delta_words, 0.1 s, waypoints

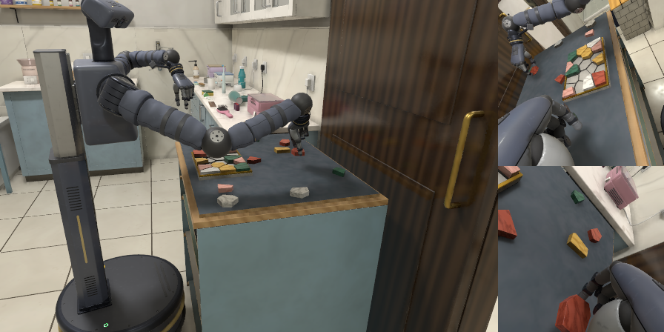R 187 412 1247, 22 98 4, -13 -1 99, 28, tips 15 16 124, 15 74 125, 6 44 66, -10 40 59, -21 40 53. L -296 310 1557, 0 100 0, -61 0 79, 40, tips 15 -9 125, 15 -85 126, 7 -44 74, -10 -41 66, -21 -39 60. Base. Camera 1334, 0 36 93, 100 -1 0

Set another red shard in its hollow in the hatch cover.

R left 56 up 2 near 9 ccw 9 tipleft 1 close 15t501513498i501488498m500500498r500501498l500501499 L left 1 tipaway 0 open 1t500502500i500501500m500500500r500500500l500500500 B500500500
